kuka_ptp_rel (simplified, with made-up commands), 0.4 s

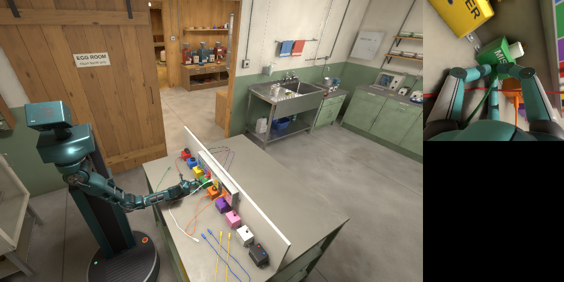R joints -80 23 74 50 -59 15, 95 641 889, 2 97 -23, 87 10 48, 13, tips 0 -14 151, 14 8 151, -12 7 151. Torso joints 644. Base. Camera 991 199 1943, -71 42 -56, 49 87 3

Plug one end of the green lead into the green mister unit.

GRIP(28.5)
SET_thumb({thumb_x 0.0, thumb_y -0.4, thumb_z 1.0})
SET_index({index_x 3.9, index_y 2.2, index_z 0.4})
SET_middle({middle_x -4.0, middle_y 2.2, middle_z 0.7})
